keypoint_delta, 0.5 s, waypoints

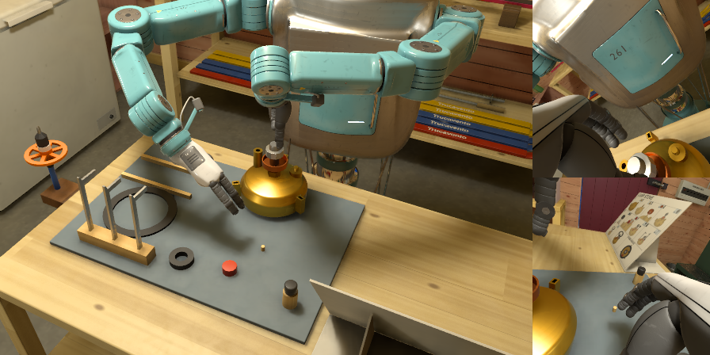R -71 696 792, 41 89 19, 50 -5 -87, 76, tips 15 1 125, 21 92 125, 4 93 125. L 36 602 877, 0 100 -1, -7 0 -100, 50, tips 18 -14 124, 20 -80 125, 3 -79 125. Base. Camera 792, 1 64 77, 100 -1 0

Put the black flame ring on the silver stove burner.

R464512434452522463403528452t500500500i500500500m500500500 L564479485547501509455500493t498500500i501500500m500499500 B500499500
